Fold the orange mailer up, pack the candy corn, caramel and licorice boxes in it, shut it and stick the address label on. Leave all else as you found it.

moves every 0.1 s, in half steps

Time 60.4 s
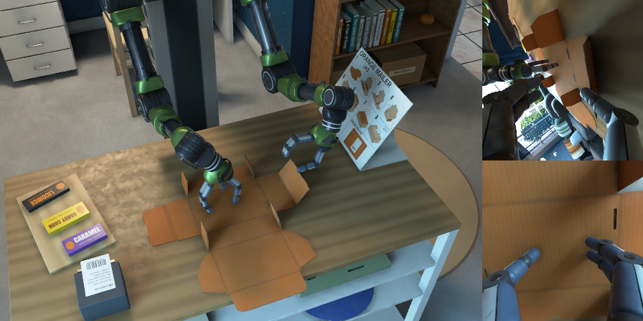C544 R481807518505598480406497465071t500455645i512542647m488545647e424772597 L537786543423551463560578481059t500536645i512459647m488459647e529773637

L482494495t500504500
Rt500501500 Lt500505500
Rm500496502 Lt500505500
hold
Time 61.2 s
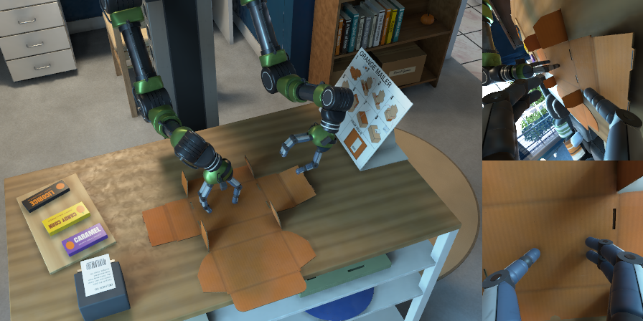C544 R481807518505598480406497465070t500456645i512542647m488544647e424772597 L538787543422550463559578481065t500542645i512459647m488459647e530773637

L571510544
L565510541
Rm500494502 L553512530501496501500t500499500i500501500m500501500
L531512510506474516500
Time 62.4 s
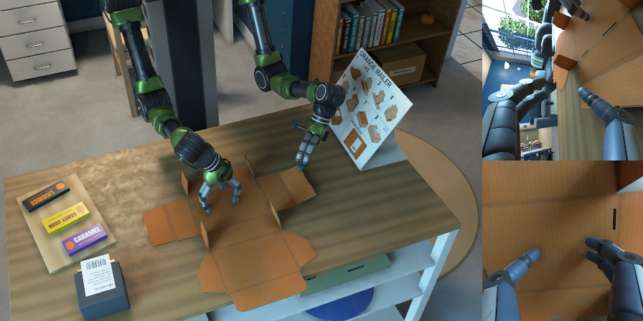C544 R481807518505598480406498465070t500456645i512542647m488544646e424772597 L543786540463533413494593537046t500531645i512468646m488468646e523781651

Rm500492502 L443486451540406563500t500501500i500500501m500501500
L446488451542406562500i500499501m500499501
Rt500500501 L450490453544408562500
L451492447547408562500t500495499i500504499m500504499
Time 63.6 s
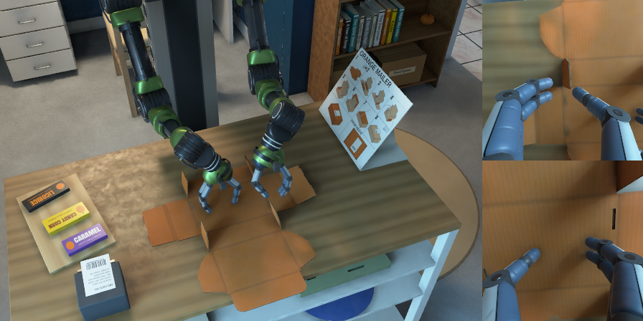C544 R481807518505598480406497465070t500456645i512542647m488543647e424772597 L521787510513594470403505474029t500523644i512477646m488477646e516757613

L493506480
Rm500492502
Rt500500501
hold
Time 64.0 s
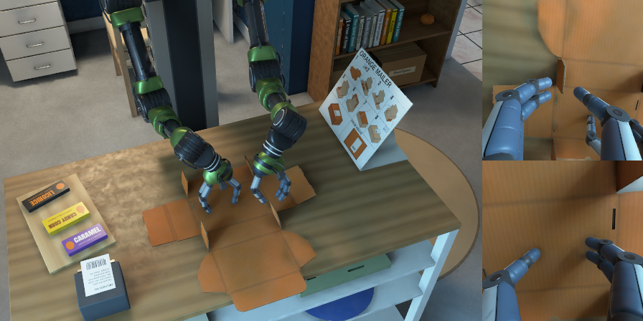C544 R481807518505598480406497465069t500457646i512542647m488543646e424772597 L519788507508597478406500466033t500526646i512475646m488476646e517752609

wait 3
L501502499
Rt500499500
L501502499
L501502499
Rt500499499
hold
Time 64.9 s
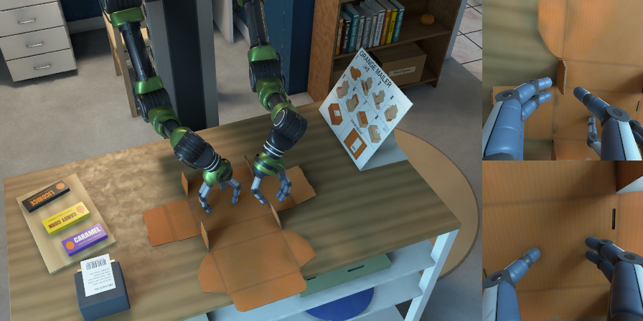C544 R481807518505598480406498465070t500456645i512542647m488543646e424772597 L520788507508597477406500466033t500526646i512475646m488476646e517752609

hold
L503518497t500497499i500501500m500501500
Rt500501501 L507534493t500491498i500506499m500506499
L508544491t500498500i500501500m500501500
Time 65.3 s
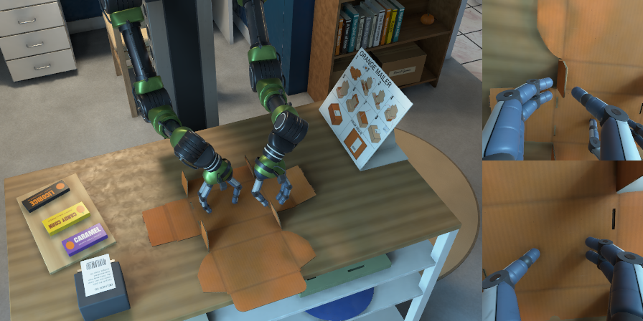C544 R481807518505598480407497465070t500456645i512542647m488543646e424772597 L520792506508597477406500466025t500521645i512478646m488478646e517752609

L508540491t500491497i500508498m500508498
L509528495t500499501i500502501m500502501
Rm500491501 L513518499t500498501i500503501m500503501
L515508505t500499502i500503501m500503501
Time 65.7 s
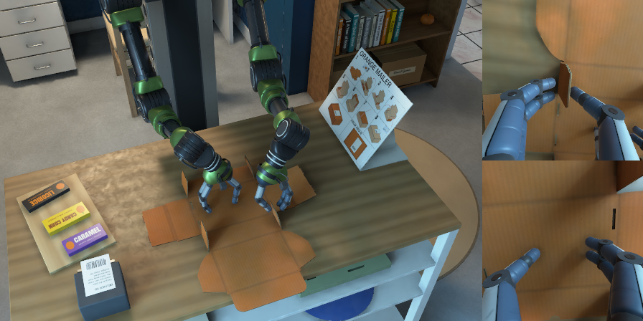C544 R481807518505598480407498465070t500456646i512542647m488543647e424772597 L522796505508597477406500466020t500518645i512481647m488481647e518751608

L517504507t500499500i500502500m500501500
Lt500491496i500508497m500508497
Rt500500499 Lt500499500i500503500m500502500
Lt500494499i500505499m500505499
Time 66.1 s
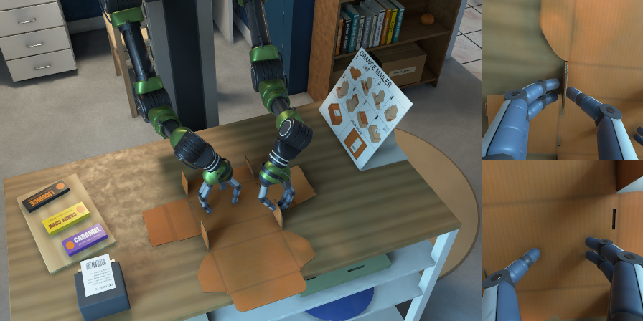C544 R481807518505598480407498465069t500456645i512542647m488543646e424772597 L524797506508597477406500466010t500514644i512487646m488486646e518752609

Lt500501502i500500501m500500501
Lt500498501i500503501m500503501
Rt500500501 Lt500498501i500503501m500503501
Rm500492502 Lt500496500i500504500m500504500
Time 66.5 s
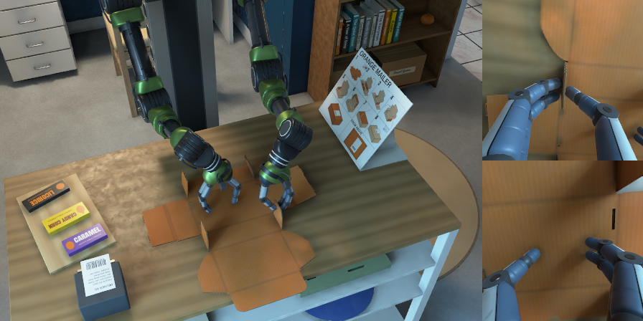C544 R481807517505598480407497465069t500456645i512542647m488543646e424772597 L524797506508597477406500466005t500511645i512489647m488489647e519752609

Lt500496500i500505500m500505500
Lt500496500i500505500m500505500
Lt500501500i500501500m500505500
Lt500490495i500508496m500507496
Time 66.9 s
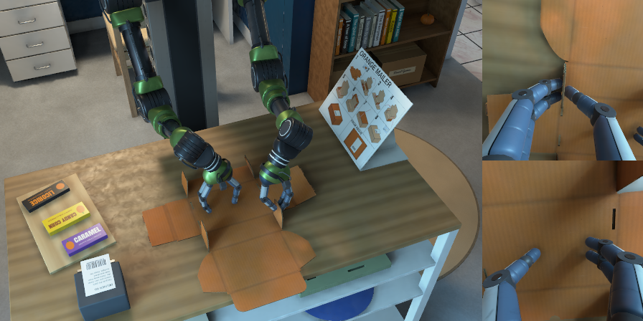C544 R481807518505598480407498465069t500457646i512542647m488543646e424772597 L524797506508597477406500466000t500510646i512492647m488493647e519752609

Lt500479488i500516492m500515492
Rt500499500 Lt500471482i500522488m500521488
Lt500473483
Lm500521488
hold
Li500522488
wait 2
Rt500499499
hold
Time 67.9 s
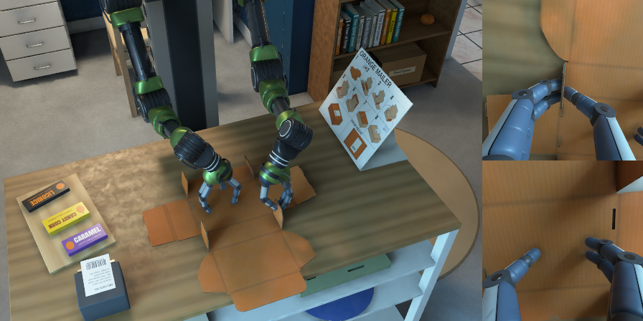C544 R481807518505598480407498465069t500456645i512542647m488543646e424772597 L524797506509597477406500466000t500507644i512493646m488493646e518752609

L499496501
hold
Rt500500501
hold
R501522504502500493500
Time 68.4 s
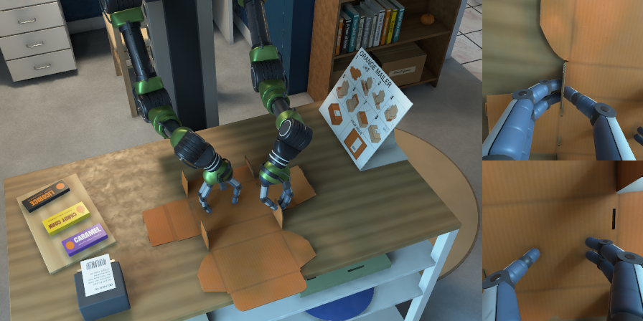C544 R481807518505598480406497465070t500456645i512542647m488543646e424772597 L524797506509597477406500466000t500507644i512493646m488493646e518752609

hold
Rt500501500
Rm500491502 L497498503490500498500
L497500508476500491500
L493502517464500486500
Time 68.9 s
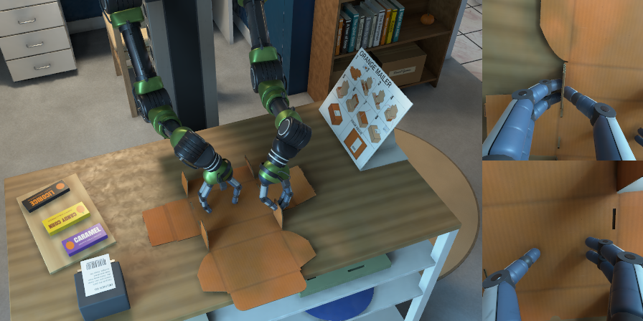C544 R481807518505598480406497465070t500456646i512542647m488544647e424772597 L524797506510596473406500466000t500507644i512493646m488494646e518755612

L492502521457500485500
L490504525457500485500
L490504528457500485500
Rm500490501 L488506529457500485500
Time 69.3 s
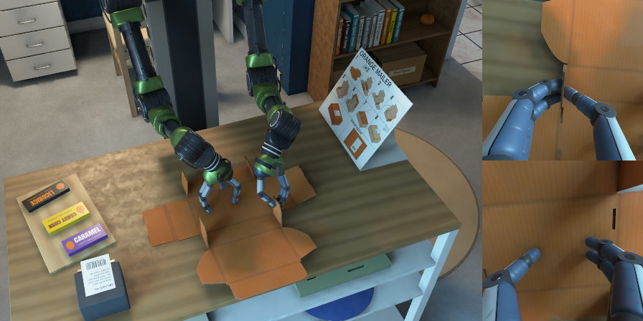C544 R481807518505598480406497465070t500456646i512542647m488544647e424772597 L522796509518585450406500466000t500507644i512493646m488494645e514769626

L490506531454500484500
L490508531454500484500
L488510529454500484500
L488512529456500483500
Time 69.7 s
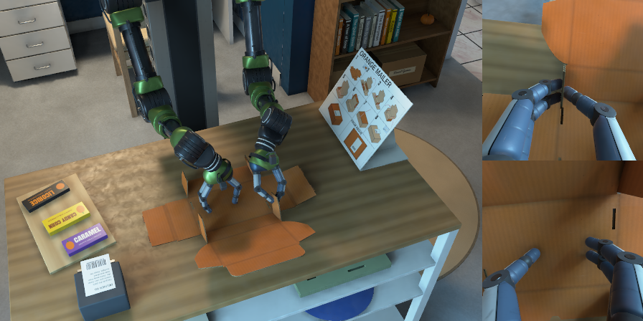C544 R481807518505598480406497465070t500456646i512542647m488543646e424772597 L521796513526567430406500466000t500507644i512493646m488494645e510779641

L488514529456500483500
L490516528463498485500
Rm500490501 L491514526475498493500
L493514522486500496500
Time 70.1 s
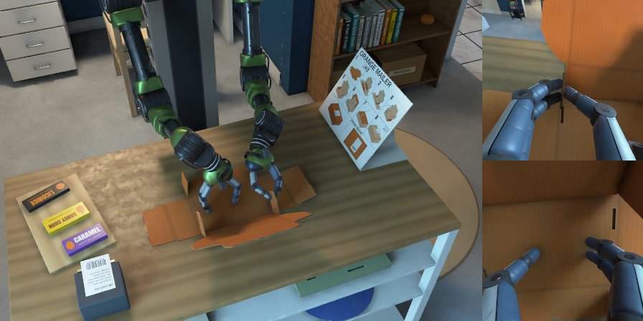C544 R481807518505598480406497465070t500456645i512542647m488543646e424772597 L520797517531547418406500465000t500507644i512493646m488493646e507784654

Rm500489501 L492514521t500475485
L493512517
L494510511
hold
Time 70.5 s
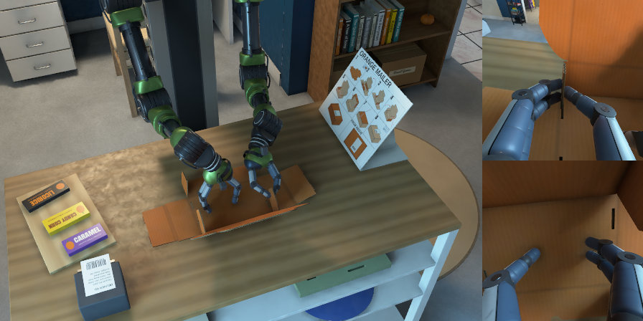C544 R481807518505598480406498465069t500456645i512542647m488543646e424772597 L519798520531544416406500465000t500507644i512493646m488493646e507785657

Rm500490502
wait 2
R500500503
R501480501499496496500i500499500m500494501
R507468496480478504500t500505500i500496500m500495500
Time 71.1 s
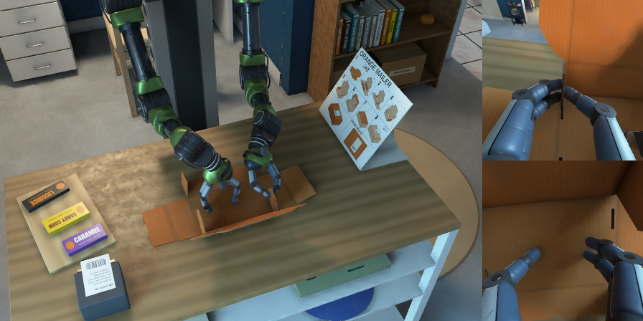C544 R481806518505598480407498464066t500457646i512542647m488538648e424772597 L519798520531544416406500465000t500507644i512493646m488493646e507786658

R512460489455456516500t500511499i500492499m500494498
R513462488436434527500t500516498i500487499m500491498
R512466487428422537500t500501500i500499500m500501500
R508468485429412544500t500494501
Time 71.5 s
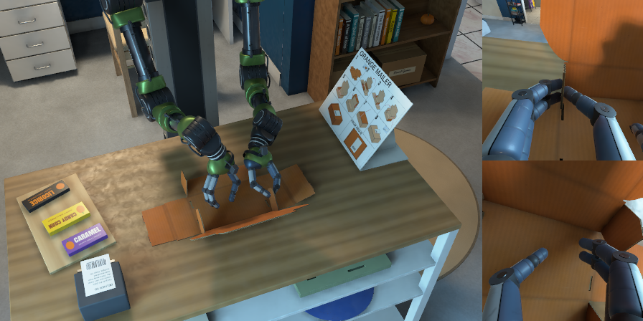C544 R483799514504585448429466438050t500467645i512534646m488534646e426774601 L519798520531544416406500465000t500507644i512493646m488493646e507786658

R502470485432408550500t500494501i500503501m500503501
R495472486440404553500m500501500
R489474488446402556500
R482476489454400560500t500506499i500496499m500496499 L497510503503500500500
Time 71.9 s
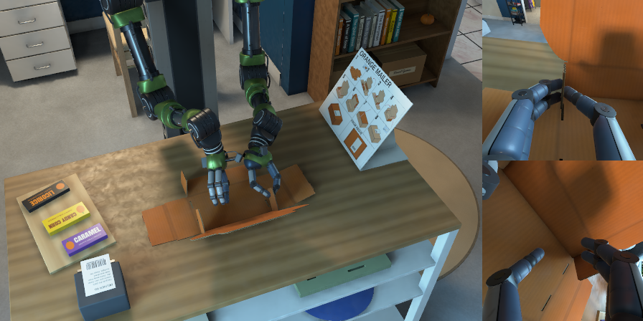C544 R483794511518565426484428432056t500463645i512536647m488536647e426777606 L519798520531544416406500465000t500507644i512493646m488493646e507786658

R477478489462398563500t500503500i500496500m500496500
R471482491472398568500t500506499i500495499m500495499
R466484492479398570500t500514497i500488498m500489498
R461486492487400573500t500503500i500497500m500498500 L500510503
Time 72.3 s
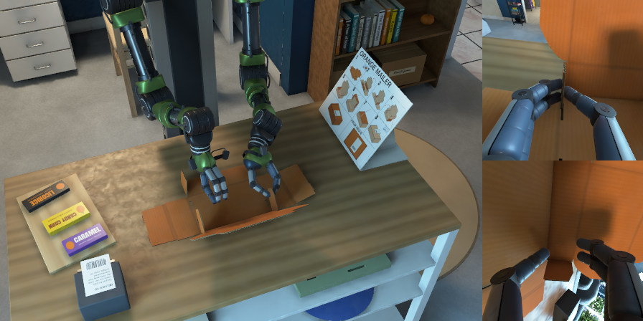C544 R478791509536563432549425456036t500474644i512527645m488527645e424777607 L519798520531544416406500465000t500507644i512493646m488493646e507786658

R454488490494402578500t500509498i500492499m500492499
R451490490504402580500t500496502i500502501m500501501
R448492487512406583500t500499502i500500501m500499501
R450496480520408583500t500497502
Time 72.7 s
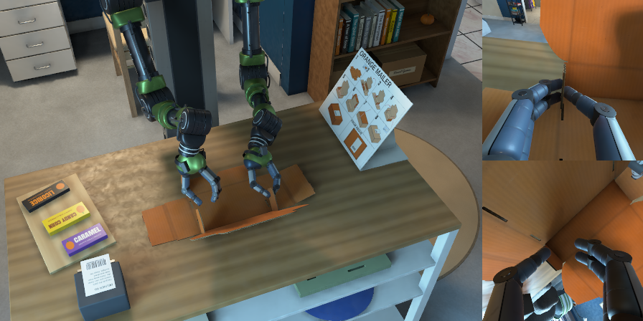C544 R470790507535582455591459496037t500473645i512527646m488527646e426774601 L519798520531544416406500465000t500507644i512493646m488493646e507786658

R455498470526414584500i500501500m500501500
R475496453529428575500t500505499i500497500m500497500
R496492442526444563500t500501500i500499500m500500501 Li500523487
R507492454517464541500t500505499i500497500m500497500
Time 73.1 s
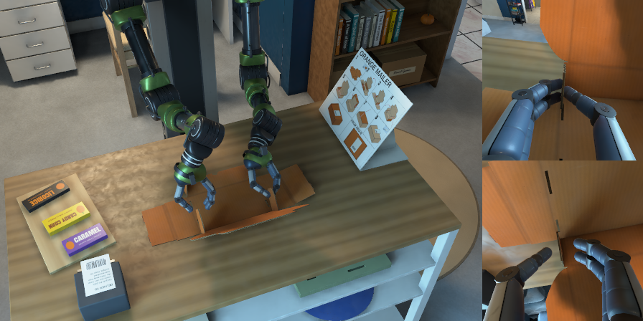C544 R466790500511597480595496532033t500475645i512525646m488526647e433763589 L519798520531544416406500465000t500507644i512493646m488493646e507786658

Rt500499500i500500501m500499500
Ri500501500
Ri500501500m500501500
hold
hold
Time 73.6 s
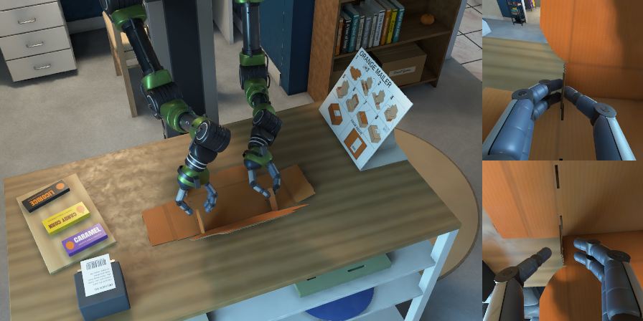C544 R466789498507598482593501537034t500474645i512525647m488525647e436758586 L519798520531544416406500465000t500507644i512493646m488493646e507786658

hold
hold
R501500501
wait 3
R499514499t500502500i500497500m500497500
R499530499500502500500t500505499i500495499m500495499
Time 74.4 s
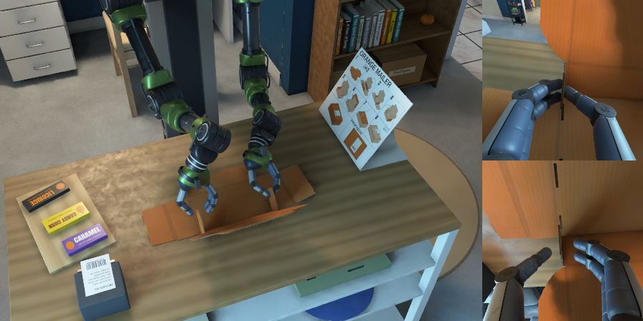C544 R467791498507598482593500537032t500475645i512524647m488524647e436758586 L519798520531544416406500465000t500507644i512493646m488493646e507786658

R499542496t500502500i500497500m500497500
R499540496t500504499i500497499m500497499
R499528496t500512496i500490497m500490497
R497516497t500503500i500496500m500496500
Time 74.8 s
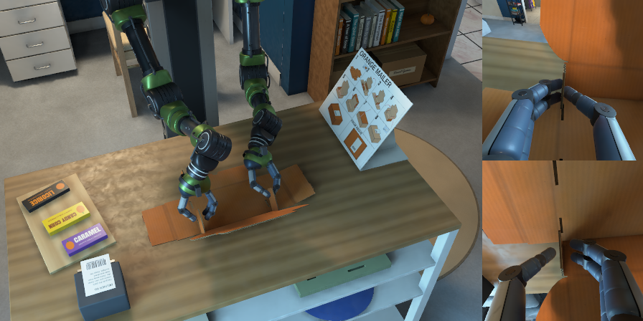C544 R466797497506598482593500536016t500484643i512517645m488517645e436759586 L519798520531544416406500465000t500507644i512493646m488493646e507786658

R496506498t500501502i500498501m500498501
Rt500499503i500499502m500499502
R496500501t500499500i500500501m500500501
Rt500508497i500493498m500493498
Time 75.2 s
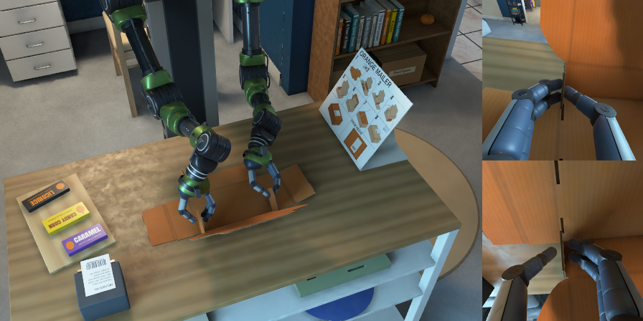C544 R466797496506598482593500536016t500483645i512516647m488516647e435759586 L519798520531544416406500465000t500507644i512493646m488493646e507786658

Rt500503500i500497500m500497500
Rt500502501i500496500m500496500
Rt500501502i500497501m500497501
Rt500503500i500496500m500496500
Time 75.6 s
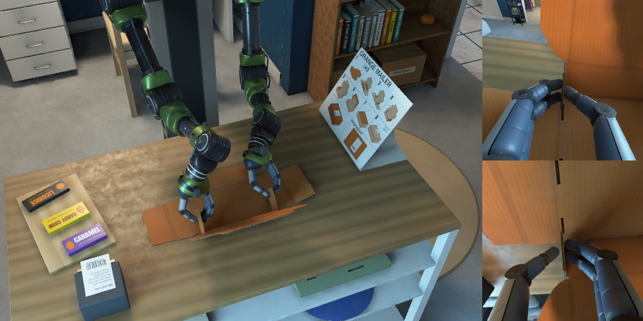C544 R466797496506598482593500536007t500487645i512511647m488511647e435759586 L519798520531544416406500465000t500507644i512493646m488493646e507786658

Rt500505500i500495500m500495500
Rt500505500i500495500m500495500
Rt500504500i500495500m500495500
Rt500506497i500495498m500495498
Rt500517490i500487493m500487493
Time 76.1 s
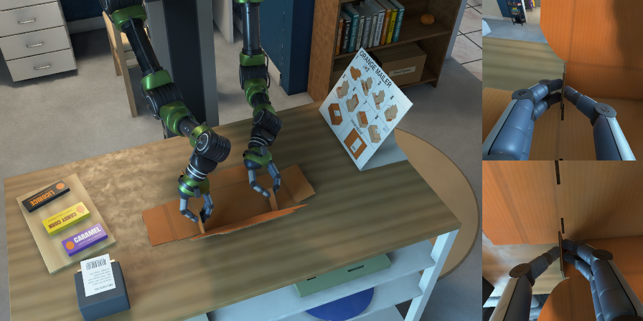C544 R466797496506598482593500536000t500491646i512507647m488507647e435759586 L519798520531544416406500465000t500507644i512493646m488493646e507786658

Rt500526483i500480488m500480488
Rt500526483i500479488m500479488
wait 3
Ri500478488
R499496501
hold
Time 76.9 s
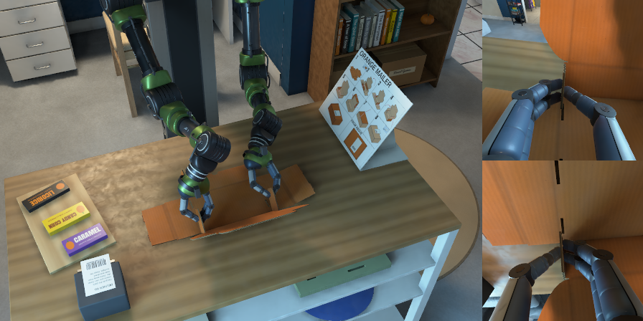C544 R466797496507598482593500536000t500493644i512506646m488506646e435759586 L519798520531544416406500465000t500507644i512493646m488493646e507786658

hold
hold
R499502501
R499508501 Lt500481490i500518491m500516492
Lt500493497i500506497m500506497
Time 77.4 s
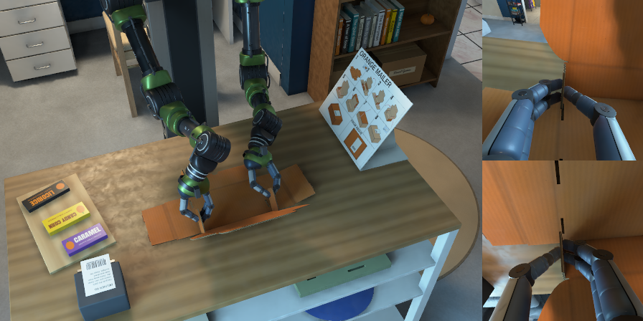C544 R466798496507598482593500536000t500493644i512506646m488506646e435759586 L519798520531544416406500465000t500507644i512493646m488493646e507786658

Lt500501500i500499500m500499500
Lt500502500i500498500m500498500
Lt500503500i500497500m500497500
Lt500504500i500496500m500496500
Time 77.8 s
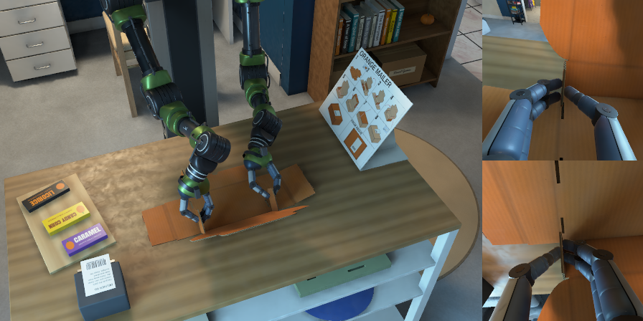C544 R466798496507598482593500536000t500493644i512506646m488506646e435759586 L519799520531545416406500465002t500510645i512490646m488491646e507786658

Lt500509500i500491500m500492500
Lm500492500
hold
Lt500502501m500497501
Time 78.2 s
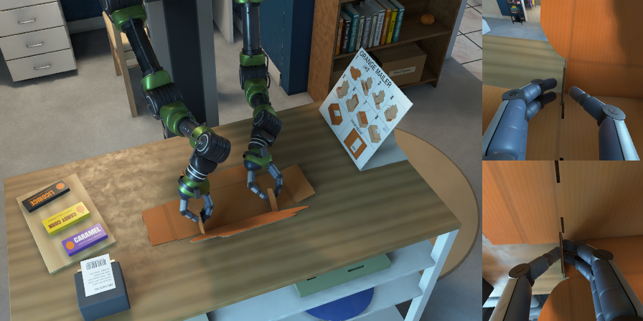C544 R466798496507598482593500536000t500493644i512506646m488506646e435759586 L519799520531545416406500465018t500518645i512482646m488483646e507786658

Lt500501501
Rt500524485m500479488
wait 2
L495474512t500503500i500497500m500497500
L492448521t500504500i500496500m500496500
L488424529t500504500i500496500m500496500
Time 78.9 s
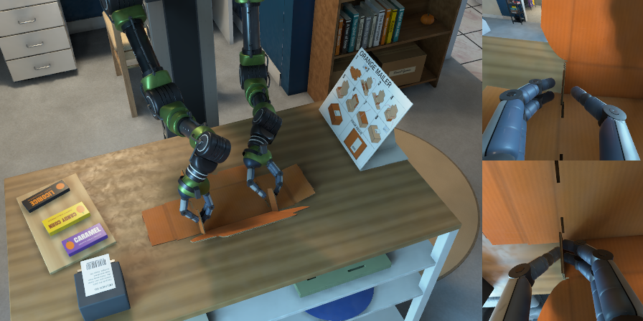C544 R466798496507598482593500536000t500493644i512506646m488506646e435759586 L518796521531545416406500465025t500522646i512480646m488479647e507786659

L485420535t500503500i500497500m500497500
L473446551
L457482570496500498500i500498500
L443518590493500498500t500501500m500499500
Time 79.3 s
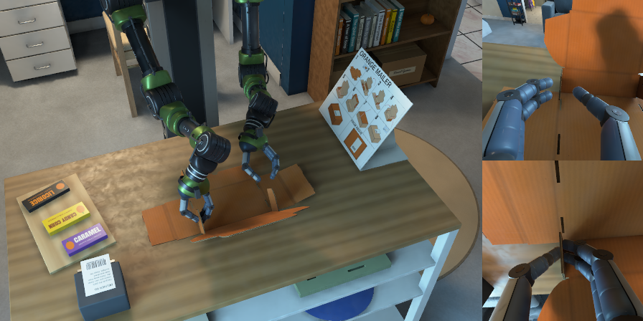C544 R466798496507598482593500536000t500493644i512506646m488506646e435759586 L514786529531545416406500465031t500525646i512477646m488477647e505787664

L436534602492498497500t500501500m500499500
L439538612492498497500t500501500
L443532617492498497500t500501500i500499500m500499500
L455522612492500497500
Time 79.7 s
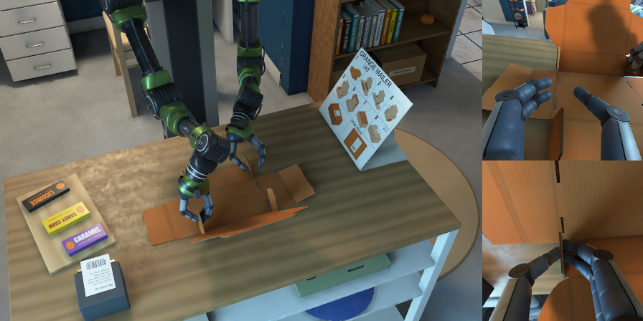C544 R466798496507598482593500536000t500493644i512506646m488506646e435759586 L504792547533541415407500464033t500526646i512475646m488476647e504789685

L467512599493500498500
L480506565
L489502533
hold
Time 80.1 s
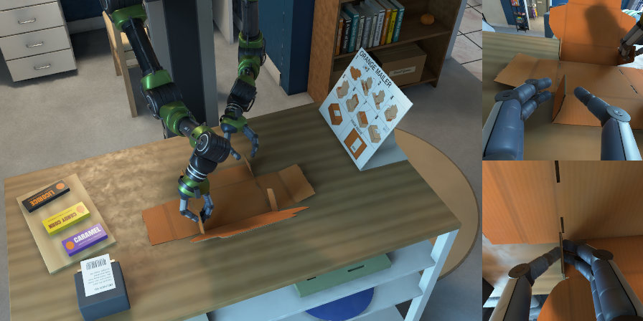C544 R466798496507598482593500536000t500493644i512506646m488506646e435759586 L500794560533538413407500464034t500526646i512475646m488475647e505787699

hold
hold
L505508488t500498500i500503500m500502500
L512514474t500494498i500504499m500505498
